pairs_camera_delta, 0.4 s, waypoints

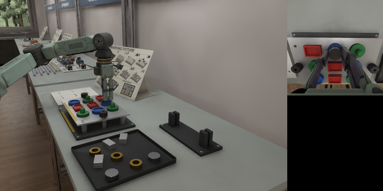R -173 -3 1112, 0 95 31, 48 27 -83, 38. Base. Camera 1305, 0 -95 -31

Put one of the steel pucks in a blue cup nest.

position x=-1 y=+7 z=+2 grip=-10 | base forward=+0 left=+0 turn_left=+0.0
